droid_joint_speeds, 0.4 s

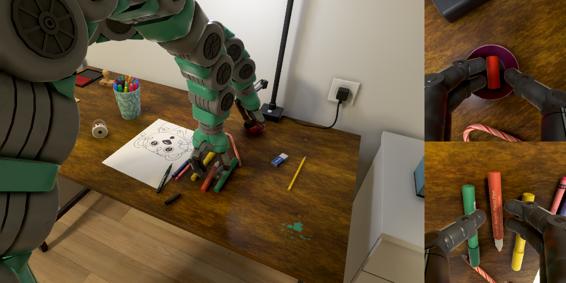R joints -8 14 -11 23 23 15 -108, 598 -39 36, 0 0 -100, -41 91 0, 22, tips 0 -20 145, 12 19 146, -12 19 146. L joints -5 22 -6 12 5 15 92, 871 25 46, 39 -9 -92, -22 -97 0, 20, tips 0 19 145, 12 -19 147, -12 -18 146. Camera 184 -455 598, 56 56 -61, 72 -70 2

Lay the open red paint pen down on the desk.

[0.15, -0.10, -0.04, -0.02, 0.02, 0.13, -0.06, 0.82, 0.000, -0.003, 0.002, 0.000, 0.000, 0.000, 0.000, 0.000, 0.000, -0.04, -0.15, 0.04, 0.14, 0.10, -0.04, -0.13, 0.83, 0.000, 0.003, 0.000, 0.000, 0.000, 0.000, 0.000, 0.000, 0.000]
